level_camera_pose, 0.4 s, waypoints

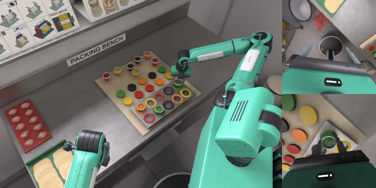R 261 1024 875, 0 100 -1, 100 0 -9, 47. L -133 822 277, 0 100 0, 35 0 94, 110. Base. Camera 1083, 2 80 60, 100 -3 0
R565756469500600499600500491047 L467705319500600500535500594110 B500500500

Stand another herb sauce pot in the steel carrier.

R565758469500600499600500491062 B500501501
